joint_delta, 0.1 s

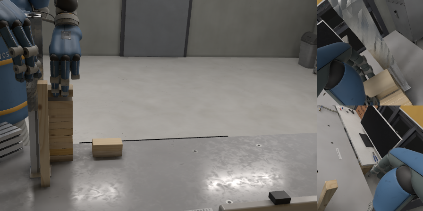R joints 166 18 -5 94 -13 -34 -6, 710 -442 1206, 0 0 -100, 100 0 0, 154, tips 26 -17 196, 37 167 198, 7 168 200, -22 168 194. L joints 149 -12 33 95 3 -16 -17, 634 -165 1044, 0 0 -100, -70 72 0, 51, tips 26 -36 198, 42 -113 200, 11 -114 199, -19 -68 91. Torso joints 198. Camera 1599 -1174 1555, -45 81 -38, 86 51 8

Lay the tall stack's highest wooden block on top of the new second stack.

R499499500500500500500500 L490539490474487460478485t502475495i499513498m499512497r500501501
